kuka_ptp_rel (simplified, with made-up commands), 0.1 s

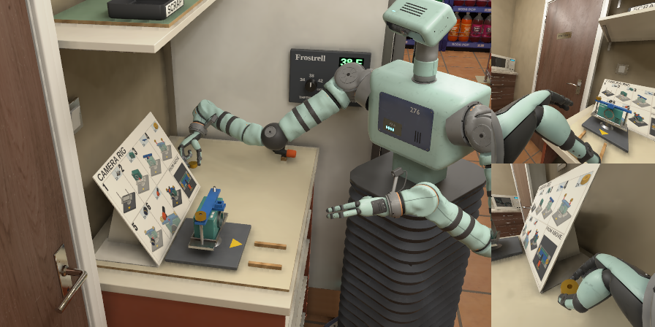R joints 52 25 88 67 61 -134 15, 485 -534 67, 17 66 -74, 97 -25 0, 14, tips 13 20 104, 13 55 105, 6 38 53. L joints 12 31 -16 135 45 -55 84, 434 87 183, 26 -86 -45, -95 -16 -25, 81, tips 13 10 103, 18 -89 104, 3 -89 105. Torso joints 280. Base. Camera 1340 871 952, -54 -70 -48, -79 61 -1

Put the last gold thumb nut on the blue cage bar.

R: PTP_REL {A1 1.73, A2 -0.99, A3 0.27, A4 3.05, A5 0.61, A6 -3.15, A7 3.04}
R: GRIP(0.2)
